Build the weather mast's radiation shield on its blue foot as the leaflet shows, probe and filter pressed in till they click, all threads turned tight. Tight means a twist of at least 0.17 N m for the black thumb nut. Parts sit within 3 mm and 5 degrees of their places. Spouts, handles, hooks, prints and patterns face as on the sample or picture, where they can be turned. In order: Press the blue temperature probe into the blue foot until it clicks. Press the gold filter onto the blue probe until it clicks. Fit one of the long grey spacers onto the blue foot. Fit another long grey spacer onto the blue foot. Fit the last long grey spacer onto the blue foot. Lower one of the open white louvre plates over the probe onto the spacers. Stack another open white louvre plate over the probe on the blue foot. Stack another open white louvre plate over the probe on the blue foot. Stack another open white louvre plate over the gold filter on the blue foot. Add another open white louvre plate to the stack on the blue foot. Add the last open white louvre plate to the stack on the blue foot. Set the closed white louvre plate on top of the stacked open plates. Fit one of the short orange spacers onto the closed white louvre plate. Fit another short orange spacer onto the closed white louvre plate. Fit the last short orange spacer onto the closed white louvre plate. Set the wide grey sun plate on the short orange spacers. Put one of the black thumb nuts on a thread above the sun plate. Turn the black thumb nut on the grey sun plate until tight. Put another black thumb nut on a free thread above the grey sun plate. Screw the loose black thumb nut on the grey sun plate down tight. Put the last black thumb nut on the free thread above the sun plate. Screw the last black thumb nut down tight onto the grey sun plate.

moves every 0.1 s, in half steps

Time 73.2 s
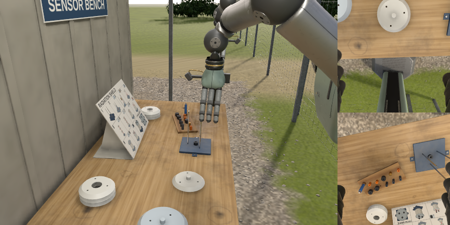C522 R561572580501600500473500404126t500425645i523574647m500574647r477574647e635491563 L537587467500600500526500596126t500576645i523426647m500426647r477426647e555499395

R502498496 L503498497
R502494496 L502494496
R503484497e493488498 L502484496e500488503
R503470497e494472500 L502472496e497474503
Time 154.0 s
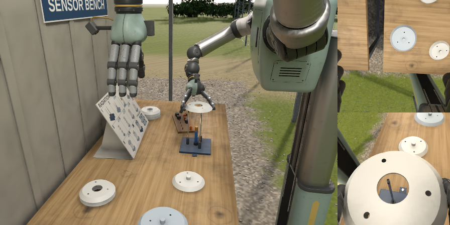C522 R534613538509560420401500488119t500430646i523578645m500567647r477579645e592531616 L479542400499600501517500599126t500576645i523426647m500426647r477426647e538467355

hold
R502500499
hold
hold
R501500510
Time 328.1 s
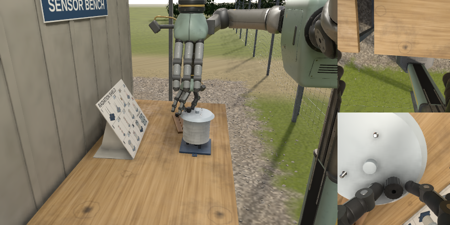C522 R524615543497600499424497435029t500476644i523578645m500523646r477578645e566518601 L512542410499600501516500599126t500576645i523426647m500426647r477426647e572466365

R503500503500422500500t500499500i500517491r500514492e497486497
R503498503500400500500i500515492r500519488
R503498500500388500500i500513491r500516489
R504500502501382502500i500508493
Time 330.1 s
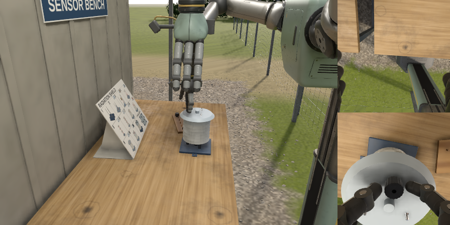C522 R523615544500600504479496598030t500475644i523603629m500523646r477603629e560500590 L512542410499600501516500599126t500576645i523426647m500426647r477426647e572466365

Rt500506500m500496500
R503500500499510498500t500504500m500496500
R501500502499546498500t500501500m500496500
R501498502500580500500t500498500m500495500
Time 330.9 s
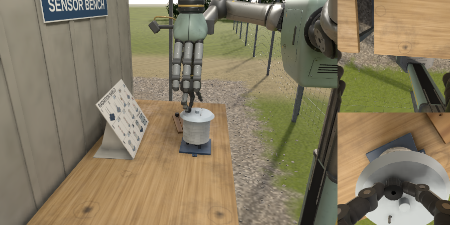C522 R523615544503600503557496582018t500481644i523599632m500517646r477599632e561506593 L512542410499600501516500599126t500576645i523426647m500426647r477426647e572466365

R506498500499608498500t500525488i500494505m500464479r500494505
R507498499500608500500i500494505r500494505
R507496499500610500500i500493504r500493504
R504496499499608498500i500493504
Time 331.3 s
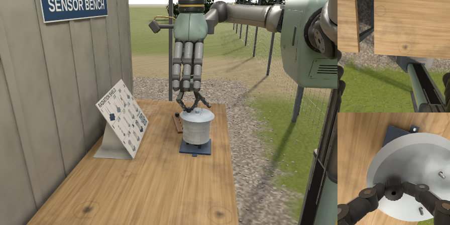C522 R523615544504600500599497515017t500481644i523593637m500516646r477592638e563511596 L512542410499600501516500599126t500576645i523426647m500426647r477426647e572467365

R504498499499610498500i500496502m500465480e506516510
R504496499500608500500
R503496497500610500500
R503498497500608500500
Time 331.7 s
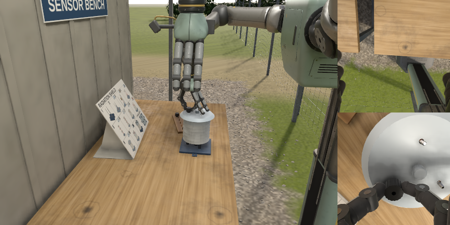C522 R524615544502600497578496438017t500481644i523584643m500516646r477584643e565515599 L512542410499600501516500599126t500576645i523426647m500426647r477426647e572466365

R502496499498608501500
R502496499498610501500e505512506 Le495500504
R500496497499610498500e500498500
R499496498499610498500e497494500
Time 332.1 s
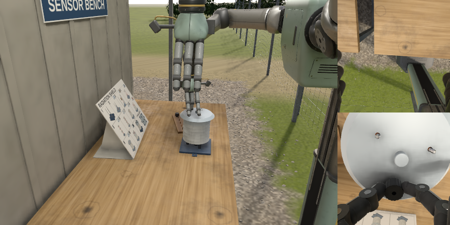C522 R524615544500600496509497400017t500482644i523584643m500517646r477584643e566518601 L513542410499600501516500599126t500576645i523426647m500426647r477426647e572466365

R500496500500612500500
R500496500500608500500e499502498
R498496501500596500500t500515494i500503498m500477490r500503498e493486495
R498496501500570500500t500503499i500501500m500496499r500501500
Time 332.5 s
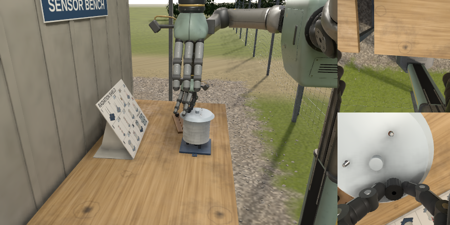C522 R524615543498600498436497424017t500481644i523584643m500517646r477584643e566517600 L512542410499600501516500599126t500576645i523426647m500426647r477426647e572466365

R500496503498544501500t500499500m500501500
R500498503
R501498502500504500500t500500499
Rt500500499i500499501m500500499r500499501
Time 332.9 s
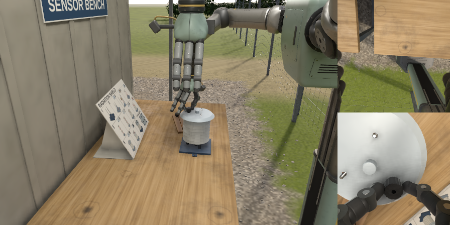C522 R524615543497600498422496438022t500479644i523584643m500519647r477584643e566517601 L512542410499600501516500599126t500576645i523426647m500426647r477426647e572466365

Rt500497500i500503498m500504500r500503498
Rt500497500
R503498500500486500500t500497500m500503500
R504500502501454502500i500505497r500505497e497490497
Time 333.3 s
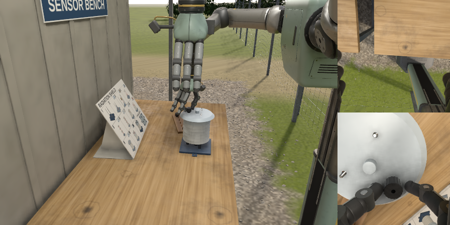C522 R523615543497600498424497435028t500476644i523584643m500522646r477584643e566517600 L512542410499600501516500599126t500576645i523426647m500426647r477426647e572466365

R504500502501424502500t500499500i500510494r500510494
R504498502500400500500i500514490r500514490
R503498500500386500500i500510493m500501500r500510493e495480494
R501498502501382502500t500499501
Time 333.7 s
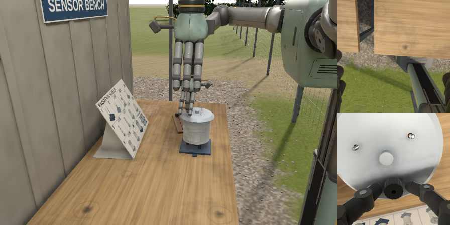C522 R524615544499600497485497401029t500475644i523594636m500523646r477593637e566513600 L512542410499600501516500599126t500576645i523426647m500426647r477426647e572466365

R501498502501384502500i500504497r500504497
R503500503500380500500i500504496r500504496e490480485
R503498503500380500500i500505496r500504496
R501498502501384502500
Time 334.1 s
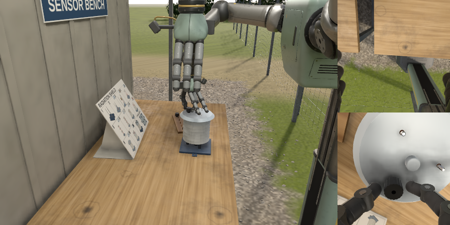C522 R524615544502600497567496426031t500474645i523597634m500523646r477596635e564509598 L512542410499600501516500599126t500576645i523426647m500426647r477426647e572467365

R503498500501382502500
R503498500500382500500i500504496r500505496e486474478
R503498500500382500500
R500498500500384503500i500503497
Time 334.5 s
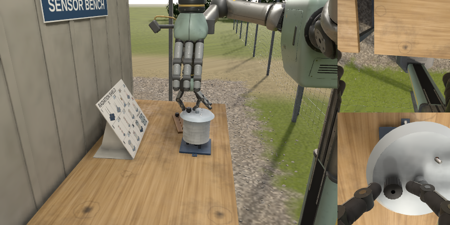C522 R524615544504600499600496505031t500474645i523600632m500523646r477598633e561504594 L512542410499600501516500599126t500576645i523426647m500426647r477426647e572466365

R500500500500382503500i500503498r500504496
R501500502500380500500e491492487
R503498500500382500500i500503497r500503498
R503498500501382502500r500503498e496500495
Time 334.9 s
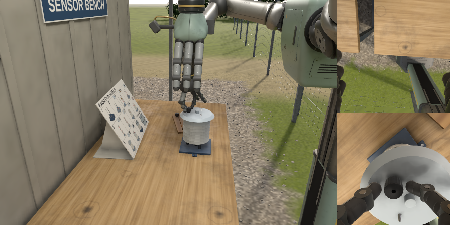C522 R523615544503600502559496581031t500474645i523602630m500523646r477599632e560501591 L512542410499600501516500599126t500576645i523426647m500426647r477426647e572466365

R503498500501384502500i500501499r500504496
R503500500501380502500r500501499e497500497
R502498499500394503500t500503500m500498500e501508504
R503498500500432500500t500505500m500494500
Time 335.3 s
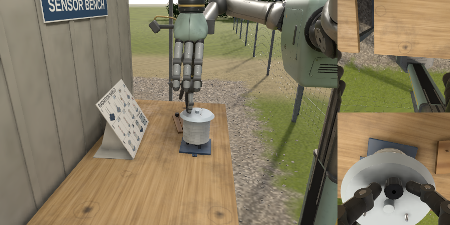C522 R523615544500600504479496598031t500475645i523603629m500523646r477600631e560501591 L512542410499600501516499599126t500576645i523426647m500426647r477426647e572466365

R503498503500472500500t500505500m500491500r500502498
R501498502500512500500t500505500m500496500
R504500502500546500500t500505500
R504500502500580500500t500508497i500498502m500489496r500502498
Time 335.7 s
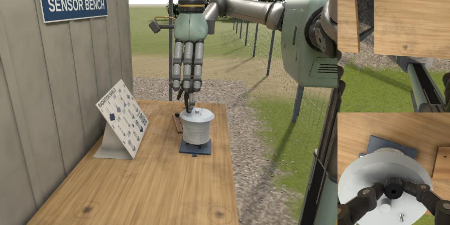C522 R523615544500600504482496598022t500479645i523603629m500519647r477600632e560502591 L512542410499600501516499599126t500576645i523426647m500426647r477426647e572466365

R503500503499602498500t500517493i500494505m500474488r500499501
R503498503499606498500t500525488m500462479r500496503
R503498503500610500500t500524488i500494505m500463479r500494505e504518510
R503498503500610500500t500525488i500494505m500463479r500493505
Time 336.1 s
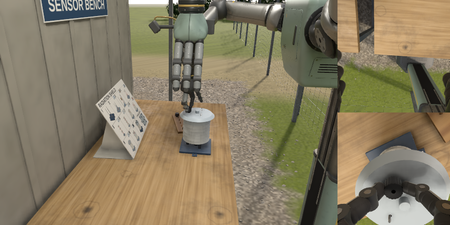C522 R523615544503600502557496582018t500481645i523597634m500516646r477596635e561507594 L512542410499600501516500599126t500576645i523426647m500426647r477426647e572466365

R504498502500608500500i500494505r500493505
R504498502500608500500i500493505
R504498502500610500500i500494504r500494504e506518510
R504498502499610498500
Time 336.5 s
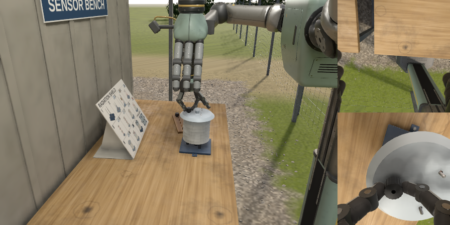C522 R523615544503600500599497516017t500481645i523590639m500516646r477589640e563512597 L512542410499600501516499599126t500576645i523426647m500426647r477426647e572466365

R504496502499610498500i500496502r500496502
R504496502500610500500
R504498502500612500500i500496502r500498501e508514509
R504498502500610500500i500495502r500496502
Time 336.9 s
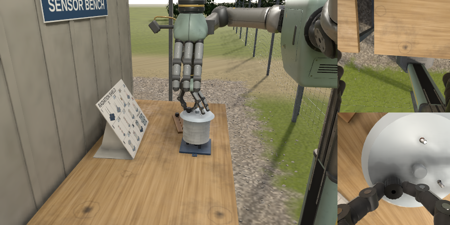C522 R524615544502600497579497438017t500481645i523585642m500517646r477585642e565516599 L512542410499600501516499599126t500576645i523426647m500426647r477426647e572466365

R503496500499610498500
R503496500499608498500i500495502e504504505 Le493498504
R503496500500610500500i500496502r500497501e500494500
R503496500500610500500
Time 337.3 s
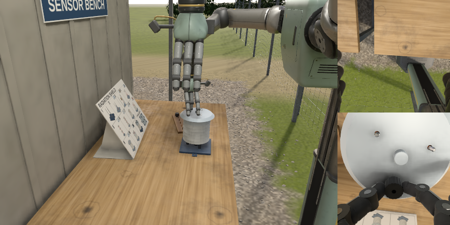C522 R524615544500600497508497400017t500481644i523580644m500517646r477581644e566517601 L512542410499600501516500599126t500576645i523426647m500426647r477426647e572467365

R503496500498608501500r500497501e501508502 Le495498504
R503496500498608501500e497492497 Le495498504
R503496500499598498500t500515494m500476489
R503496500499572498500t500503499m500495499r500501500e496496495
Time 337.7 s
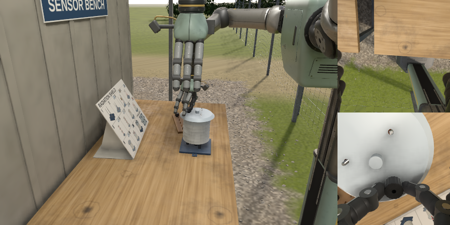C522 R524615544497600498435497424018t500481644i523578645m500517646r477579645e566517601 L512542410499600501516500599126t500576645i523426647m500426647r477426647e572467365

R503496500500542500500t500499500i500501500m500501500
R503498500500518500500
Rt500499499
Rt500499500m500500499
